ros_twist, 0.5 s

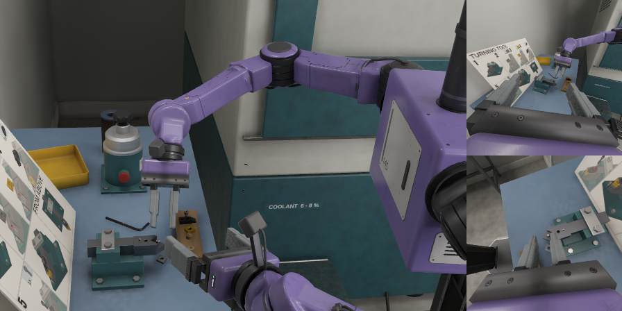R 559 -31 98, -1 66 -75, 100 1 0, 26. L 479 255 273, 52 -83 -18, -85 -49 -17, 94. Camera 485 984 842, -5 -87 -50, -100 1 7

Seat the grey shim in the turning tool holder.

right_twist: {linear: {x: -0.010, y: -0.036, z: -0.071}, angular: {x: 0.04, y: 0.00, z: -0.62}}
right_gripper: {position: 0.026}
left_twist: {linear: {x: 0.000, y: 0.000, z: 0.000}, angular: {x: 0.00, y: 0.00, z: 0.00}}
left_gripper: {position: 0.094}
